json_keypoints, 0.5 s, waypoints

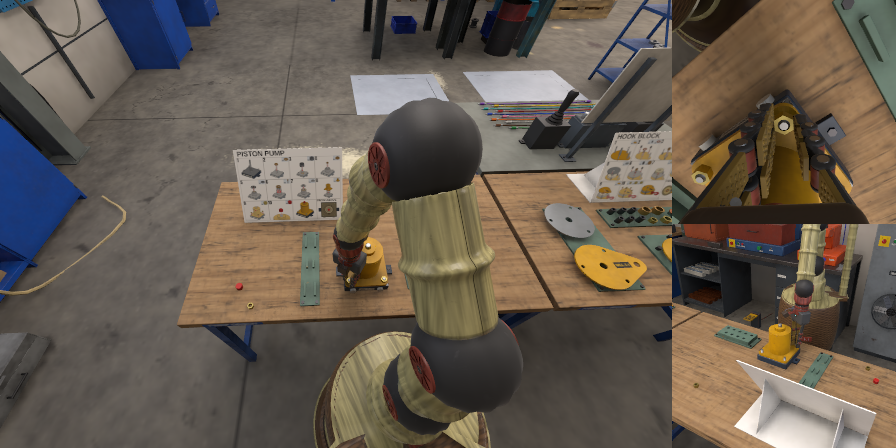R 396 -46 907, 2 -6 -100, 81 58 -2, 19. Base. Camera 45 161 1737, 56 -25 -79, -40 -92 0
{"arm": {"points": [393.0, -39.1, 1026.6, 379.6, -57.6, 907.2, 411.4, -34.9, 906.5]}, "base": [0.0, 0.0, 0.000]}

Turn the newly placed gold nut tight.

{"arm": {"points": [392.6, -39.0, 1027.0, 381.3, -52.2, 907.4, 408.8, -40.0, 907.2]}, "base": [0.1, 0.1, 0.000]}
